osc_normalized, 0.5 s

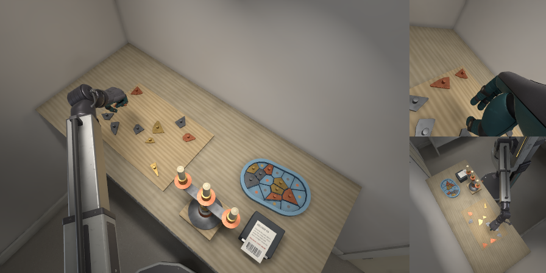R 453 745 150, 1 0 -100, 90 43 1, 20, tips 15 30 122, 24 65 123, 6 65 122, -8 31 78, -18 33 70. Base. Camera 333 53 971, 32 37 -87, 76 -65 1

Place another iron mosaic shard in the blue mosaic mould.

[-0.342, 0.122, -0.460, -0.002, 0.006, -0.090, 0.58, 0.000, 0.000, 0.000, 0.000, 0.000, 0.000, 0.000, 0.000, 0.000, 0.000, 0.000, 0.000, 0.000, 0.000, 0.000, 0.000, 0.000, 0.000]
